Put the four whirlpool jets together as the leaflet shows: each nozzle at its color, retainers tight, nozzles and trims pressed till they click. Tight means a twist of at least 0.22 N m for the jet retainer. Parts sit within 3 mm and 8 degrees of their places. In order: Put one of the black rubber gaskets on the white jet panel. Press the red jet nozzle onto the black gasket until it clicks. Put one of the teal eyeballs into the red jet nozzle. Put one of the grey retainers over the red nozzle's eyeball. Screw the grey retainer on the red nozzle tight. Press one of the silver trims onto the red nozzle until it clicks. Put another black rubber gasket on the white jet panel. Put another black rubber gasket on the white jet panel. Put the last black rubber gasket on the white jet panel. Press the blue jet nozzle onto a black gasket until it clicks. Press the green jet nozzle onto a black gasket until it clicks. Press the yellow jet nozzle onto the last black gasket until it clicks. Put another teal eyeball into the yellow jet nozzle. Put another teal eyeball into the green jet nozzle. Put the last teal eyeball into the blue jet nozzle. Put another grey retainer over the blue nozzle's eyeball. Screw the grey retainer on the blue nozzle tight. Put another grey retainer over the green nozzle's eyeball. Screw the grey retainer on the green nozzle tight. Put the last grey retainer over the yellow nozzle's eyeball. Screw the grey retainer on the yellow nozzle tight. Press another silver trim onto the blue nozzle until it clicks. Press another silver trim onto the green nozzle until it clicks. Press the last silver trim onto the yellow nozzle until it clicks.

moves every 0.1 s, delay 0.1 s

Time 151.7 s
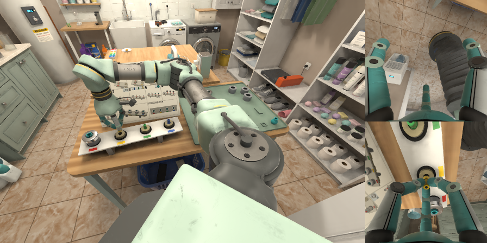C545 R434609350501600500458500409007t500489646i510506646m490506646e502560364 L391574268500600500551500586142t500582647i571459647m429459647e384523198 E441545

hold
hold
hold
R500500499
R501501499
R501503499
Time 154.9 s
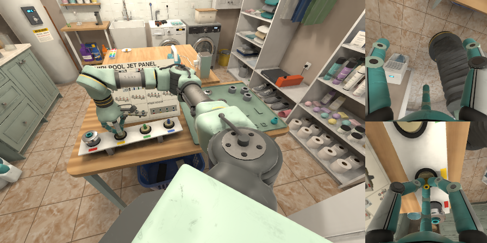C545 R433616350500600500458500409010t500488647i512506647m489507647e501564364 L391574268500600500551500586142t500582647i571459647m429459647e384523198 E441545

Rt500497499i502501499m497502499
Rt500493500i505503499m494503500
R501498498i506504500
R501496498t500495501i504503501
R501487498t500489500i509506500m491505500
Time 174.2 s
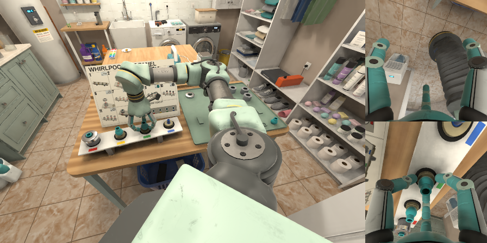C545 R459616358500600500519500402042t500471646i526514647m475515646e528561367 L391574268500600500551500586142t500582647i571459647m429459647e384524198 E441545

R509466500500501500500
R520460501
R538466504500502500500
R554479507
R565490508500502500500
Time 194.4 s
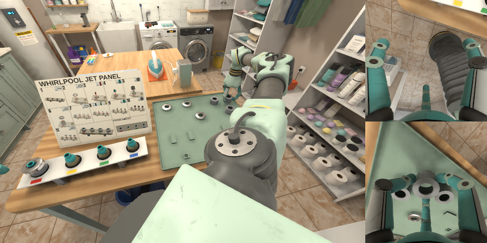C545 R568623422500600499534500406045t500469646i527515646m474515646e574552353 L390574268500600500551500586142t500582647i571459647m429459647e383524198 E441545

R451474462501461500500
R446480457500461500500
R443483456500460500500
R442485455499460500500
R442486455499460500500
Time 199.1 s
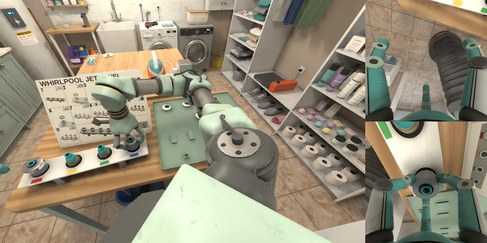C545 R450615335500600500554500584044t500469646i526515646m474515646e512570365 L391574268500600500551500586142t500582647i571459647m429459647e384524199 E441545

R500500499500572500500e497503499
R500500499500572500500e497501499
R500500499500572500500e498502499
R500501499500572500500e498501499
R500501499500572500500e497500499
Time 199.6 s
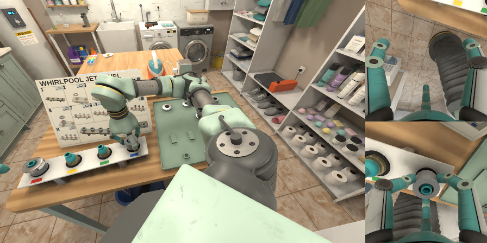C545 R450616335500600500599500490044t500470646i526515646m474515646e511572365 L391574268500600500551500586142t500582647i571459647m429459647e384524199 E441545

R500501499500573500500e499500500
R500500499500573500500
R500500499500572500500t500513495i483491493m516489493e498503499
R500501499500572500500e499505499
R500501499500572500500e498502499
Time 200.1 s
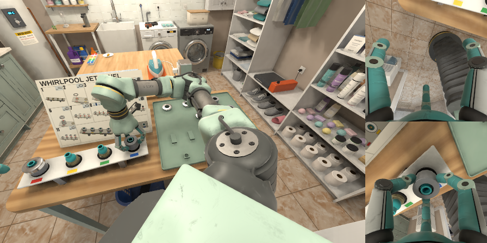C545 R450616335500600500554500416044t500470646i527515646m474515646e511572365 L391574268500600500551500586142t500582647i571459647m429459647e384524199 E441545

R500500499500572500500e497500499
R500500499500572500500e499500500
R500500499500572500500e497501499
R500500499500573500500e498502499
R500500499500573500500e497500499
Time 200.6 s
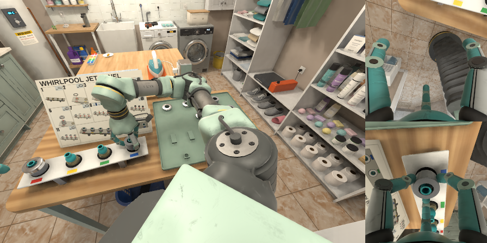C545 R450616335500600500458500409044t500470646i527515646m474515646e512572365 L391574268500600500551500586142t500582647i571459647m429459647e384524199 E441545

R500500499500572500500t500510497i487493496m512491496
R501500499500572500500t500504499i495498499m504497499
R501501499500568500500t500499500i500501500m499501500
R501501498500550500500t500498500i502501500m498501500
R500500498500529500500t500497500i502502500m497502500
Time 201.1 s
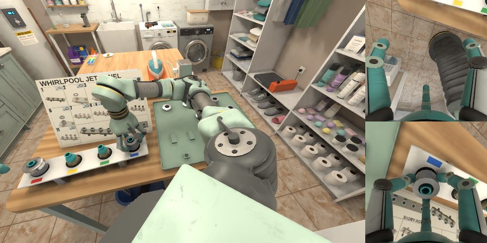C545 R450616335500600500401500484047t500468646i528515646m473516646e511575364 L391574268500600500551500586142t500582647i571459647m429459647e384524199 E441545

R500499498t500497500i503502500m497502500
Ri503502500m497502500
Rt500498500i502502500m497501500
Rm498501500
R501499499500488500500i501501500
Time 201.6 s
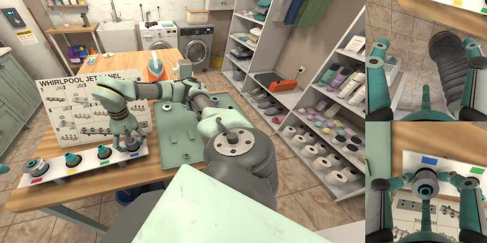C545 R450616335500600500400500501056t500464646i531518647m469518646e511577364 L391574268500600500551500586142t500582647i571459647m429459647e384524198 E441545

R501499499500466500500t500499500
R501498499500445500500
R501498499500433500500
R501498499500429500500
R501499499501428500500
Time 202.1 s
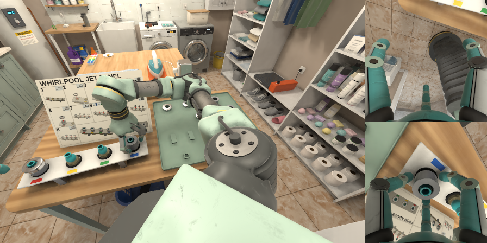C545 R450616335500600500416500446058t500463646i532518647m468518646e512573365 L391574268500600500551500586142t500582647i571459647m429459647e384524198 E441545

R500498499501428500500
R500498498500427500500
R500498498500427500500
R501499498500427500500
R501499499500427500500
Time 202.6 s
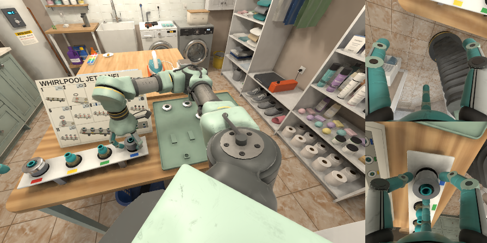C545 R450616335500600500502500400058t500463646i532518647m468518646e512565366 L391574268500600500551500586142t500582647i571459647m429459647e384524198 E441545

R501498499500427500500
R500498499500427500500
R500498499500427500500
R501499498500427500500
R501499499500427500500
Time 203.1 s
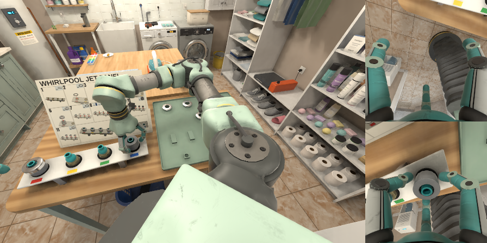C545 R450616335500600500587500450058t500463646i532518647m468518646e513559367 L391574268500600500551500586142t500582647i571459647m429459647e384524198 E441545

R501498498500427500500
R500498499500427500500
R500498499500427500500
R501499499500427500500
R500499499500427501500
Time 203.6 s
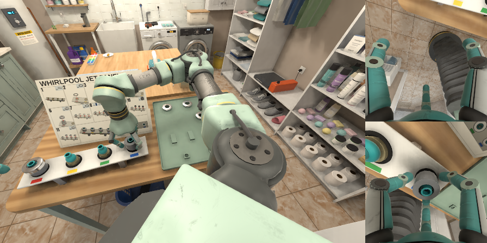C545 R450616335500600500588500548058t500463646i532518647m468518646e512553367 L391574268500600500551500586142t500582647i571459647m429459647e384524198 E441545

R501499498500427500500
R501498498500428500500
R501498498500427500500
R500498499500427500500
R500498499500427500500
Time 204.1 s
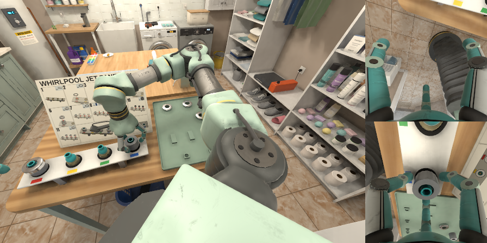C545 R450616335500600500505500600058t500463646i532518647m468518646e512548367 L391574268500600500551500586142t500582647i571459647m429459647e384524198 E441545

R500498499500427500500t500504500i496498500m504498500
R501499499500427500500
R501499499500439500500t500504500i496498500m504498500
R501498499500461500500t500504500i496498500m504498500
Rt500499500i496498500m504498500
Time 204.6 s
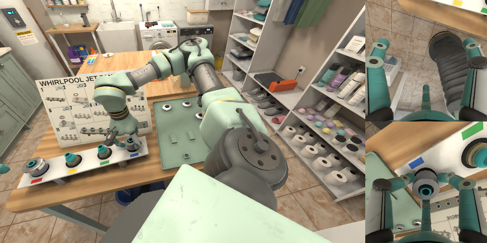C545 R450616335500600500421500561050t500467646i528516647m472516646e512544366 L391574268500600500551500586142t500582647i571459647m429459647e384524198 E441545

Ri499499500m504498500
R500499498t500504499i494496498m505497498
Rt500511497i487492495m512493495
Rt500515495i481489492m518490492
R501498498500516500500
R500498498500539500500t500513496
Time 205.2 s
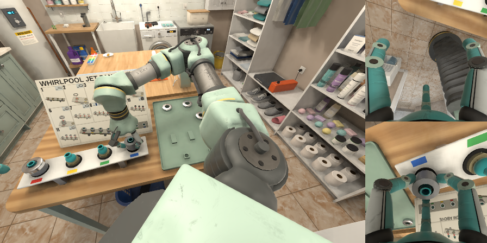C545 R450616335500600500415500553045t500469646i526515646m474515646e512543366 L391574268500600500551500586142t500582647i571459647m429459647e384524198 E441545

R500498498500559500500
R500498498500570500500i483490493
R500498498501573500500
R500498498501574500500
R500498498501574500500
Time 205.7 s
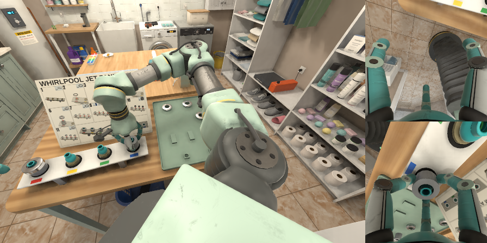C545 R450616335500600500472500596044t500469646i525516646m474515646e512547366 L391574268500600500551500586142t500582647i571459647m429459647e384524198 E441545

R500499499500574501500
R500499499500575501500
R500498499500575501500
R500498499500575500500
R500498499500574500500
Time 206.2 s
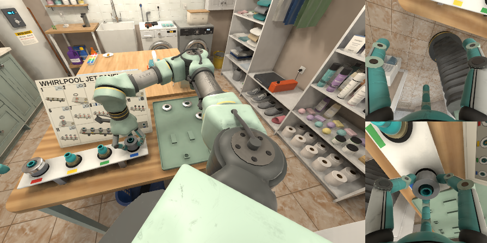C545 R450616335500600500569500572044t500470646i525516646m474515646e513552367 L391574268500600500551500586142t500582647i571459647m429459647e384524198 E441545

R500499499500574500500
R500499499501574500500
R500498499501574500500
R500498499500575500500
R500499499500575500500
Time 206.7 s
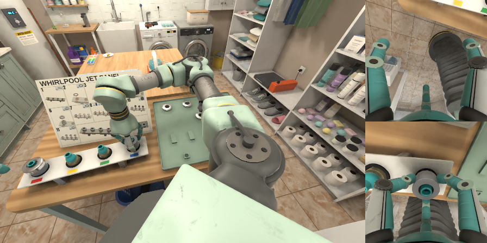C545 R450617335500600500597500477044t500470646i525516646m474515646e513558367 L391574268500600500551500586142t500582647i571459647m429459647e384524199 E441545

R500499499500575500500
R500499499500574500500
R500499499500574500500
R500499499500574500500e497513498
R500499499500574500500
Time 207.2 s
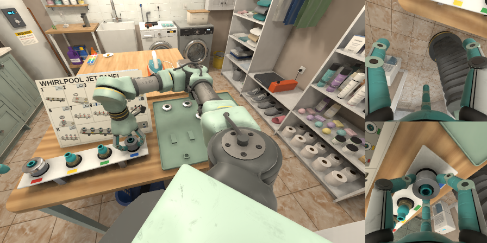C545 R450617335500600500519500402044t500470646i526516646m475515646e513565366 L391574268500600500551500586142t500582647i571459647m429459647e384524199 E441545

R500499499500575500500
R500498499500575500500t500511496i484491493m516492493
R500499499500575500500t500505499i493496498m507496498
R500499499500573500500t500499500i500501500m499500500
R501499498500557500500t500498500i501501500m498501500
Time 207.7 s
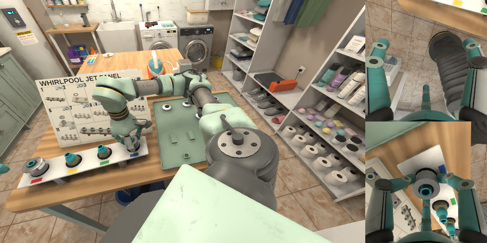C545 R450617335500600500432500427045t500469646i526516646m475515646e512570365 L391574268500600500551500586142t500582647i571459647m429459647e384524199 E441545

R501499498500535500500t500497500i502502500m497501500
Rt500497500i503502500m497502500
Rt500497500m497501500
Ri503502500m497502500
Ri502501500
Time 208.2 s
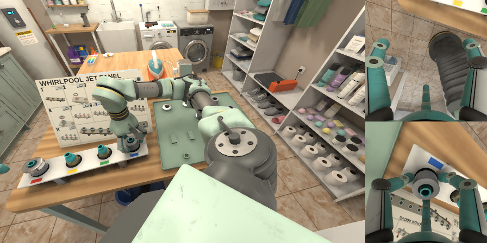C545 R450617335500600500405500469054t500465646i530518647m471517646e512574364 L391574268500600500551500586142t500582647i571459647m429459647e384524198 E441545

R501498499500494500500t500499500m498501500
R500498499500474500500
R500498499500453500500
R500499499500439500500
R501499499500433500500
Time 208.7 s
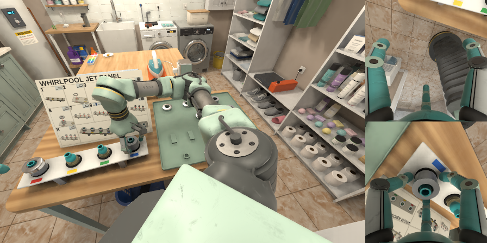C545 R450617335500600500419500442058t500463646i532519647m468519646e512572365 L391574268500600500551500586142t500582647i571459647m429459647e384524198 E441545

R501498499500431500500
R501498499500431500500
R500498499500431500500
R500499499500430500500
R500499498500430501500
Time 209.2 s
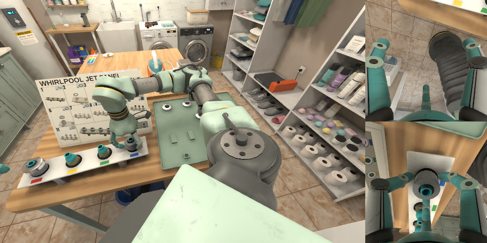C545 R450617335500600500502500400058t500463646i532519647m468519646e512565366 L391574268500600500551500586142t500582647i571459647m429459647e384524198 E441545

R501498498500430501500
R501498499500430501500
R501498499500430500500
R501499499500430500500
R500498498501431500500
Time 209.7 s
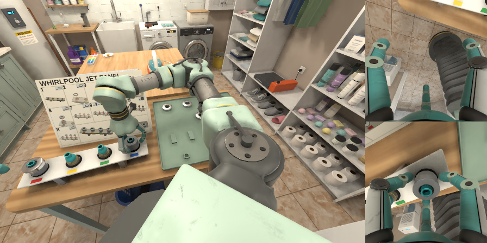C545 R450617335500600500584500446058t500463646i532519647m468519646e513559367 L391574268500600500551500586142t500582647i571459647m429459647e384524198 E441545

R500498498500431500500
R500498498500430500500
R501499499500430500500
R501499499500430500500
R501499499500430500500
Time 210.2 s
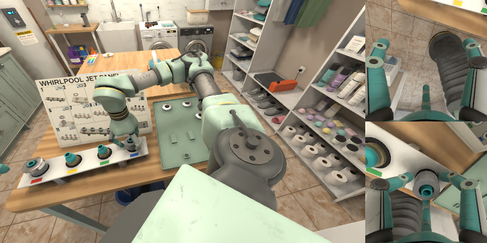C545 R450617335500600500592500540058t500463646i532519647m468519646e512554367 L391574268500600500551500586142t500582647i571459647m429459647e384524198 E441545

R500498499500430500500
R500498499500431500500
R500498499500431500500
R501499498500431500500
R501498498500430500500
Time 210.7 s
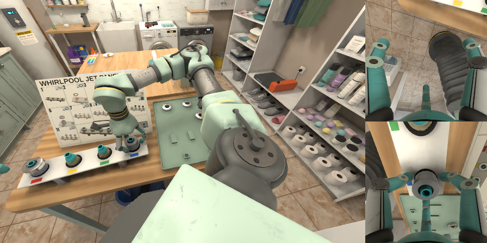C545 R450617335500600500519500598058t500463646i532519647m468519646e512549367 L391574268500600500551500586142t500582647i571459647m429459647e384524198 E441545

R501498498500430500500
R501498499500430500500t500504500i496497500m504497500
R500499499500430500500
R500499499500437500500t500504500i496497500
R500499499500456500500t500504500i495497500m504498500
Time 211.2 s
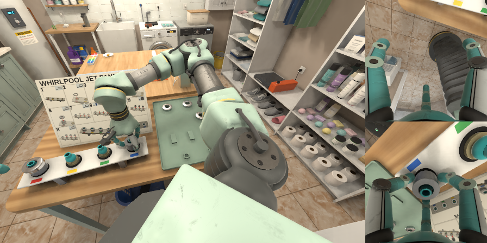C545 R450617335500600500423500564050t500467646i528516647m471516646e511544366 L391574268500600500551500586142t500582647i571459647m429459647e384524198 E441545

Rt500504500i495497500m504498500
Rt500499500i498499500m504498500
Rt500503499i495497498m505498498
Rt500509497i488493495m511494496
Rt500515495i482489492m517491493
R501498498500515500500i482489492m517491493
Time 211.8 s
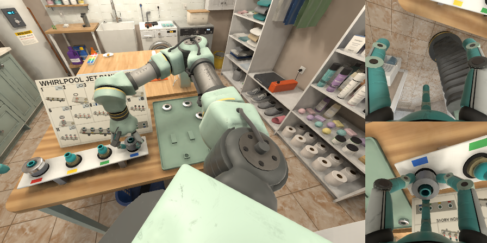C545 R450617335500600500412500547045t500469646i525515647m474515646e511543366 L391574268500600500551500586142t500582647i571459647m429459647e384524198 E441545

R501498499500537500500
R501498499500555500500
R501498499500565500500m516490493
R501498498501568500500
R501498498501570500500
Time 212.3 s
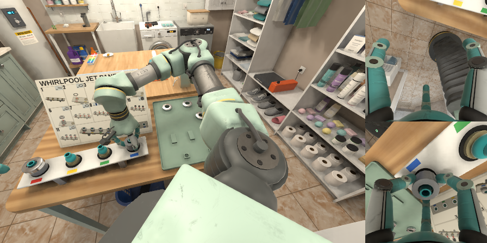C545 R450617335500600500445500583044t500469646i525515646m474515646e512545366 L391574268500600500551500586142t500582647i571459647m429459647e384523198 E441545

R500498498500570500500
R500498498500570501500
R500498498500570500500
R500498498500570500500
R500498498500570500500
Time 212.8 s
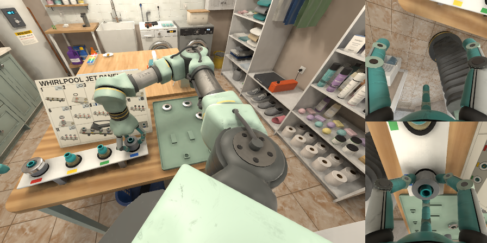C545 R450617335500600500538500592044t500469646i525515646m474515646e512550367 L391574268500600500551500586142t500582647i571459647m429459647e384523198 E441545

R500498498501569500500
R500498498501569500500
R500498498500569500500
R500498499500570500500
R500498499500570500500
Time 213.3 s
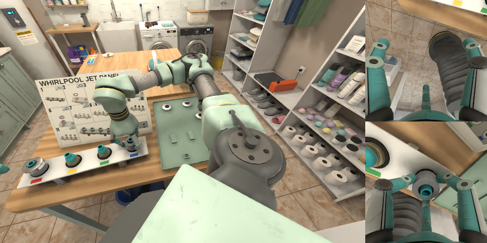C545 R450617335500600500598500521044t500470646i525515646m474515646e513555367 L391574268500600500551500586142t500582647i571459647m429459647e384524198 E441545

R499498499501570500500
R499498499501570500500e497510499
R499498499500570500500
R500498499500570501500i483488492m516489493
R500498499500570500500
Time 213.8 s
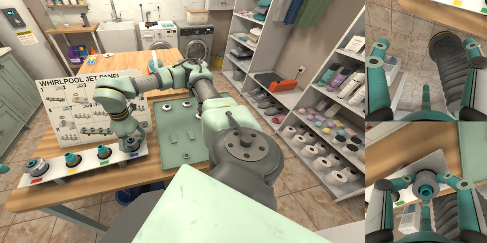C545 R450617335500600500572500430044t500470646i525515646m474515646e513561367 L391574268500600500551500586142t500582647i571459647m429459647e384524199 E441545

R500498499501570500500
R500498499500570500500
R500498499501570500500
R500498499500570500500
R500498499500570500500t500512496i484490493m514490494
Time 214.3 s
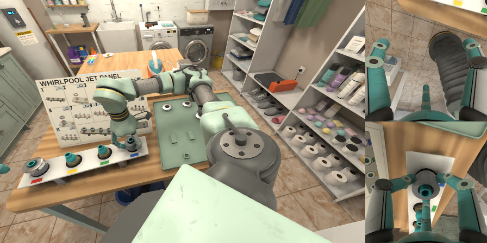C545 R450617335500600500482500402044t500469646i526515646m475515646e513567366 L391574268500600500551500586142t500582647i571459647m429459647e384524199 E441545

R500498499500570500500t500505499i493495498m506495498
R500498499500569500500t500499500i500501500m499500500
R501498499500554500500t500498500i501501500m498501500
R501499499500533500500t500498500i502502500m497501500
Rt500497500i503502500m497502500
